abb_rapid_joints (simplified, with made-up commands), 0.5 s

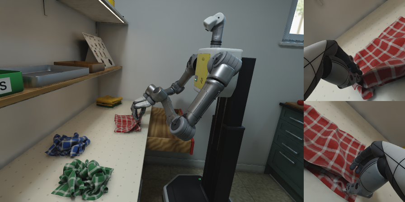R joints 6 50 -41 123 9 -66 56, 513 -284 839, 3 0 -100, 100 5 3, 32, tips 15 26 134, 25 75 135, 6 75 136, -11 75 131. L joints 30 15 -69 113 -11 -96 75, 509 -36 885, 13 0 -99, -99 3 -13, 0, tips 17 -43 134, 26 -53 135, 9 -58 136, -11 -51 132. Torso joints 801. Base. Camera 514 1059 1313, -8 -96 -26, -100 7 7
T_ROB_R: MoveAbsJ [6.3,49.9,-40.5,122.9,8.9,-65.7,56.0], v10, fine, tool0;
T_ROB_R: g_MoveTo 32.2;
T_ROB_R: Set_thumb [14.6,26.5,134.0];
T_ROB_R: Set_index [24.8,74.8,135.3];
T_ROB_R: Set_middle [6.3,75.0,135.5];
T_ROB_R: Set_ring [-11.4,75.3,131.3];
T_ROB_L: MoveAbsJ [30.1,15.3,-68.6,113.0,-10.5,-95.8,74.8], v10, fine, tool0;
T_ROB_L: g_MoveTo 0.0;
T_ROB_L: Set_thumb [17.3,-43.5,134.4];
T_ROB_L: Set_index [25.8,-53.0,135.1];
T_ROB_L: Set_middle [9.1,-57.7,135.7];
T_ROB_L: Set_ring [-11.5,-51.5,131.6];
Set_torso [801.0];
Set_base [0.0,0.0,0.0];

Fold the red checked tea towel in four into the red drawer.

T_ROB_R: MoveAbsJ [6.0,49.5,-40.7,122.0,8.3,-64.9,55.9], v10, fine, tool0;
T_ROB_R: g_MoveTo 32.7;
T_ROB_R: Set_thumb [14.9,26.4,133.9];
T_ROB_R: Set_index [24.8,74.7,135.3];
T_ROB_R: Set_middle [6.4,75.8,135.6];
T_ROB_R: Set_ring [-11.5,75.1,131.4];
T_ROB_L: Set_thumb [23.0,-82.4,112.8];
T_ROB_L: Set_index [19.0,-32.7,124.4];
T_ROB_L: Set_middle [5.9,-43.9,128.7];
T_ROB_L: Set_ring [-11.5,-51.3,131.6];
Set_base [0.2,0.1,0.0];
